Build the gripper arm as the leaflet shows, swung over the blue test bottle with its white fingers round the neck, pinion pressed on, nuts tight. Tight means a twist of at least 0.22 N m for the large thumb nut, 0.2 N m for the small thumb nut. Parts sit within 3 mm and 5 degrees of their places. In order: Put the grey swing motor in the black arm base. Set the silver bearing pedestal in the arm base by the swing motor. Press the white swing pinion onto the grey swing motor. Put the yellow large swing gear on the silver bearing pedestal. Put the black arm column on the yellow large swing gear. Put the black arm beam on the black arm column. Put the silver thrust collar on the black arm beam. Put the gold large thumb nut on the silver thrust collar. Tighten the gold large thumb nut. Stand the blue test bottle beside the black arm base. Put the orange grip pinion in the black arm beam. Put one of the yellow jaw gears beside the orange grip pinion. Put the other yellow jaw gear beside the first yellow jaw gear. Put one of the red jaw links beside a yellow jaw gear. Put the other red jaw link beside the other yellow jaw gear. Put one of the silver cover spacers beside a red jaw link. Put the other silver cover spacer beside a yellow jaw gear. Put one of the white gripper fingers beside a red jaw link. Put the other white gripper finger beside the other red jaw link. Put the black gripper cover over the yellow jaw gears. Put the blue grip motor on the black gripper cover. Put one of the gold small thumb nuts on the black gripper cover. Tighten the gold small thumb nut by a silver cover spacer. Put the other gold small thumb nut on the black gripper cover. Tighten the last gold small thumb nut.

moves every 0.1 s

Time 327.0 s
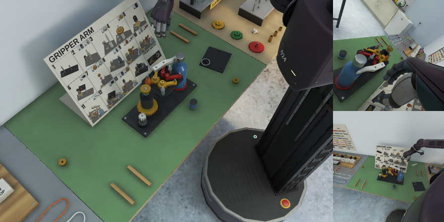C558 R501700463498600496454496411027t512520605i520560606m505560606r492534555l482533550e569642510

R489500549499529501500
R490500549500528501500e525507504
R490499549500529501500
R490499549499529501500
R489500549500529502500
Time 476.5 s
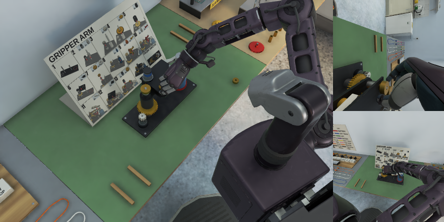C558 R500711409437576516476500403019t513517604i513561605m505536562r492534555l482533550e588644417

R500500499499485500500
hold
R500499498500499500500
hold
hold
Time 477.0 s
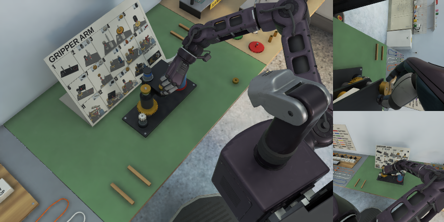C558 R501711408435576506490499401019t513517604i513561605m505536562r492534555l482533550e586646418

R499500499t500505500i500496500
hold
Ri500496500
Rt500499500i500496500
Ri500496500
Rt499500500i500499500
Rt501515496i502487496m500500499r500500499l500500499
Rt503528490i505475489m500500498r500500497l501500498
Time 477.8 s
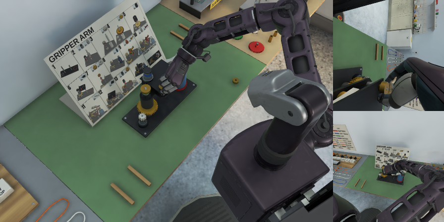C558 R500711408436576506490499401012t513521604i513556605m505536562r492534555l482533550e586646418

Rt504536483i506466482m500500497
Rm500500497l501500498
Rt505535483m500500497r500500498l501500498
Rt504532486i506470485m500500497r500500498
Rt503533485i505469484r500500498l500500498
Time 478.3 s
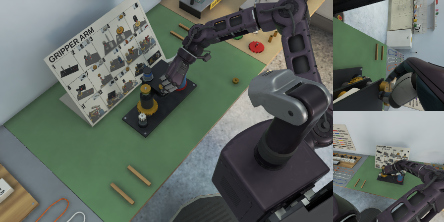C558 R501711408436576506490499401009t513523604i513554605m506536557r492534551l483533547e586646418

R499500499501501499500t502526490i504475489m500500497r500500498l500500498
R499500498500507499500t501521493i503479492r500500498
R499500498500513500500t501520494i503480493m500500498r500500498l500500498
R499499498500516500500t501518494i503483494m500501498r500501498
R499499498500516500500t502517495i503484495l500501498
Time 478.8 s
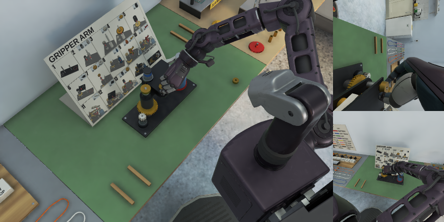C558 R500711408438577518471500404010t512523604i513555605m506537553r492534548l482533544e588643417

R499500498500509500500t503518494i503482493l500501499
Rt503519494i503481493m500501500r500501499
R500499499t504520493l500501500
Rt504521493i503481493
R500499499500502500500t504522492i503480492r499501499
R500500499500508500500t504524491i503478491
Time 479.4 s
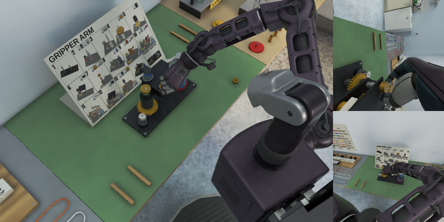C558 R500711408440577522464499407010t511523604i513554605m506538553r491536547l482535543e589642417

R499500498501512500500t505525491i504477491
R500499498501509500500t506527490i505476490
R500499499t506529488i505474488
Rt507532485i506471486
Rt508535482i507468483
R500499499500502500500
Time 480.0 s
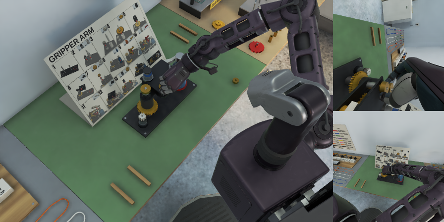C558 R500711408442576529455500411010t511523604i513554605m506538553r491536547l482535543e590640416

R499499498500507500500
R499499498500512500500
R499500498501510500500
hold
R500499499500501500500
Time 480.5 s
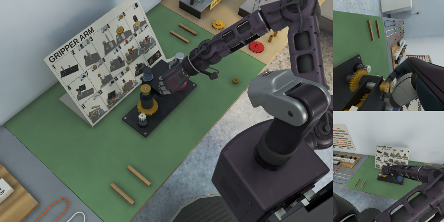C558 R500711408446576536444500417010t510523604i513553604m506538553r491536547l482535543e589638415

R500499500
hold
Rt510536482i506469484
R499499499501505500500
R499499499501508500500
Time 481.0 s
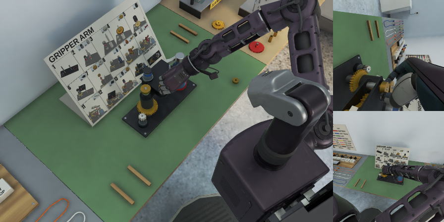C558 R500711408447576536443499418010t510523604i514553604m506538553r491536547l482535543e589638415

hold
R500499499500503500500
Rt511536481
hold
hold
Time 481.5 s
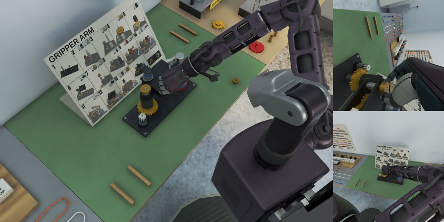C558 R500711408448576539439499421010t510523604i514553604m506538553r491536547l482535543e589637415

R499500499501504499500
R500500499501506499500
R500499499501505500500t512536481i505470484
hold
hold
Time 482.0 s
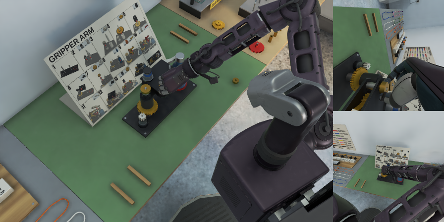C558 R500711408450576541435499424010t510523604i514553604m506538553r491536547l482535543e588636414

R500500499500504500500
R500500499500507500500
hold
Rt513537481i505470485
hold
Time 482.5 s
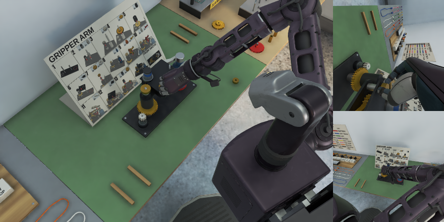C558 R501711407453576544431499428004t520529602i513553604m506538553r491536547l482535543e588636414

Rt502529485i506470484
Rt500521491i504475489
Rt500508498i501491498
Rt500499500i500501500
R497501502t499497500i499503500
Rt500495500i500504500
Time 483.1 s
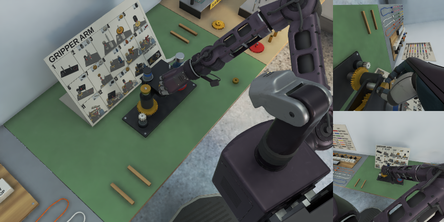C558 R501711408453576545431500428007t521527603i513556605m506538553r491536547l482535543e588635414

Rt496491501i500506500m500499504r500499503l500500501
Rt492489502i500507500m500500505l501498505
Rt490489502i500503500m500500505r500498506l500499503
Rt494495501i500499500m500500505
Rt498500500i499498500r500500503l501499502
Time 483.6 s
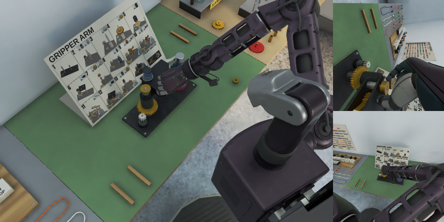C558 R500711408453576544431499428022t512515604i513562605m506537559r491534552l481534546e587636414

Rm500499503r500500502l501499503
Rt501502500
Rr500500502
R500498499t500501500l500500501
R502488500500501499500
R506479502499502499500
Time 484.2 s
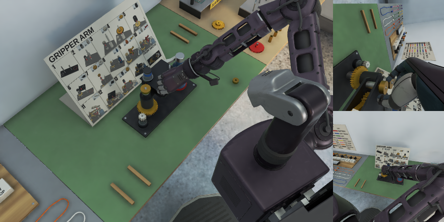C558 R501709409454577545430500428018t513517604i512561605m506536562r491534555l482532550e588634413

R519480509498504497500
R530488515496506496500
R526494514496505497500
R516498508497504498500
R510499505498503498500e510498498
